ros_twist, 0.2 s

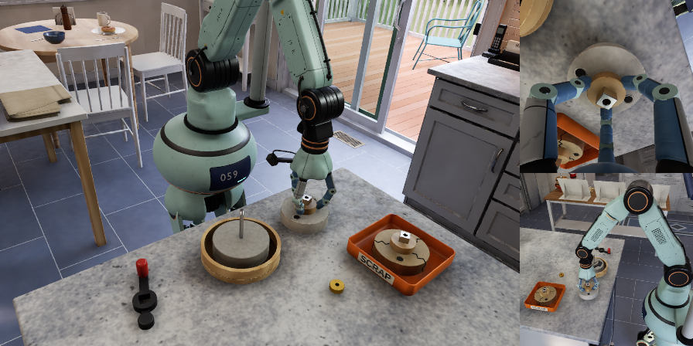R 425 -2 52, 0 -1 -100, -39 92 0, 44, tips 0 -30 146, 26 15 146, -26 15 146. Base. Camera 960 -570 617, -66 52 -53, 60 80 5

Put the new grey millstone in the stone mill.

twist: {linear: {x: 0.000, y: 0.000, z: 0.147}, angular: {x: 0.00, y: 0.00, z: 0.00}}
gripper: {position: 0.029}
thumb: {thumb_x: 0.000, thumb_y: 0.000, thumb_z: 0.000}
index: {index_x: 0.000, index_y: 0.000, index_z: 0.000}
middle: {middle_x: 0.000, middle_y: 0.000, middle_z: 0.000}
cmd_vel: {linear: {x: 0.000, y: 0.000}, angular: {z: 0.00}}
